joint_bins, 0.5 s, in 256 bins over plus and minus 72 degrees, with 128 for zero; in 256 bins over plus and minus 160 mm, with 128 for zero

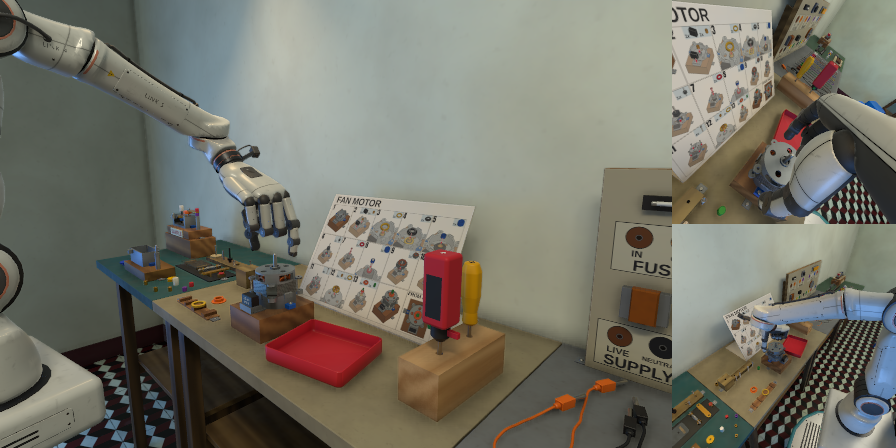R joints -1 3 111 -66 82 89, 548 -134 171, 9 -4 -99, -5 -100 4, 65, tips 22 7 177, 21 126 178, 9 62 106, -14 58 94, -30 55 85. Torso joints 399. Base. Camera -80 -742 366, 81 56 -17, 57 -82 -1

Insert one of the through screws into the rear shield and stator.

122 136 123 128 124 116 65 128 140 117 130 112 111 128 128 128 128 128 128 128 128 128 128 128 128 128
